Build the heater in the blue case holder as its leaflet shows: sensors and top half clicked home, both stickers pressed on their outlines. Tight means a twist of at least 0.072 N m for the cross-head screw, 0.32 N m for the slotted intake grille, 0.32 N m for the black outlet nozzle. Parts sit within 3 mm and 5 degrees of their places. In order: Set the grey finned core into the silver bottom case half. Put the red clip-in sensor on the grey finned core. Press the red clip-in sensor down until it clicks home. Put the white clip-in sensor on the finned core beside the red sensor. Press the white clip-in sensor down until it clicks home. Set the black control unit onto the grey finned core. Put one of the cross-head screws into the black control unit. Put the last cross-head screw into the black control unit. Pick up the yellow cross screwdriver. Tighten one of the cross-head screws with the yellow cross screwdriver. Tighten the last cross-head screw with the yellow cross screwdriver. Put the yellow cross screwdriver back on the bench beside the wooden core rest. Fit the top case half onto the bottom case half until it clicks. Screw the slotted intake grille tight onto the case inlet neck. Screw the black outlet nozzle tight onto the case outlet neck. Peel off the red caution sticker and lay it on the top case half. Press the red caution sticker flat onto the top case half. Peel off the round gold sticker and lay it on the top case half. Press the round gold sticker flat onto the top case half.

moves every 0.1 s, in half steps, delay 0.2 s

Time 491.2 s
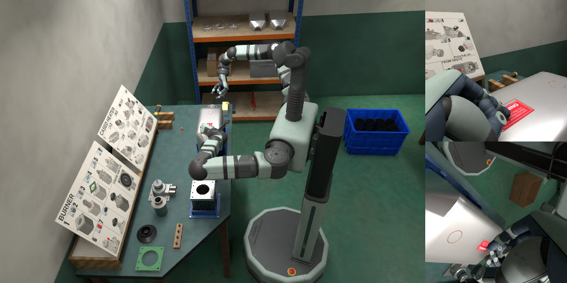C543 R486751606427558463565542437013t513520605i512556605m505536562r492534556e568695615 L474770565513560579591524467000t518463568i515460604m505463562r492466555e470729454

Ri500501500m500500501 L502510509
L500512500
Rr500500501 Li499497501
hold
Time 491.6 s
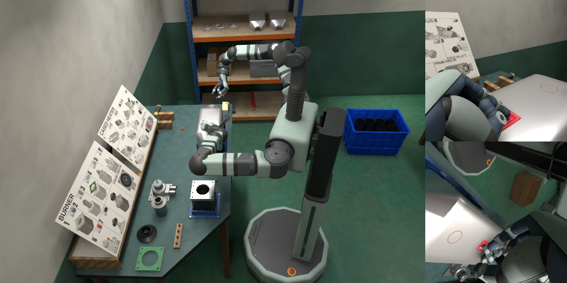C543 R486751606427558463565542437011t513522605i513556605m506536563r492534555e568695615 L474770569513560579591524467000t518463568i515460604m505463562r492466555e470730457

L500504497i499497501
L501500494
L500496487
L499494480e499500483
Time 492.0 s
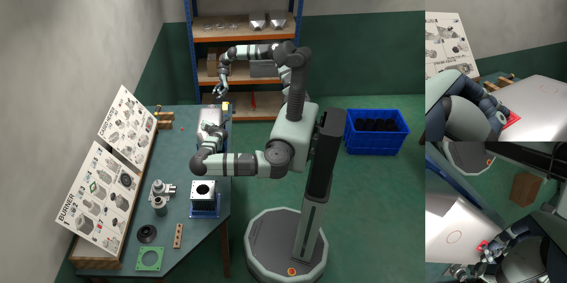C543 R486751606427558463565542437011t513522605i513556605m506536563r492534556e568695615 L474770569513560579591524467000t518463568i514460604m505463562r492466555e470730457

L499498480e498510481
L500506484i500503499e497510487
L501510492
L502512496
